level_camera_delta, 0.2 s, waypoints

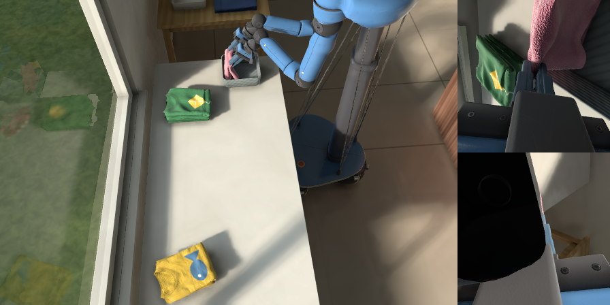R -57 1527 1727, -67 74 -7, -74 -67 1, 9. L -52 1528 1620, -67 74 0, 74 67 8, 8. Base. Camera 1676, -4 83 56, 100 5 0

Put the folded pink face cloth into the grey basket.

R497498500499500509498 L498498499499500509497 B500500500
